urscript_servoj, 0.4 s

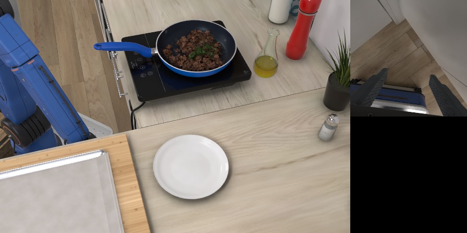R joints 9 4 145 1 30 -10, 647 -125 497, 2 1 -100, 0 -100 -1, 92. Camera 1247 -604 1801, -31 55 -77, 87 49 0
servoj([0.1542, 0.0710, 2.5308, 0.0257, 0.5205, -0.1758])
rq_move(72)

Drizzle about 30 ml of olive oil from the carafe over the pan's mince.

servoj([0.1015, -0.1606, 2.4921, 0.0779, 0.7275, -0.1649])
rq_move(88)
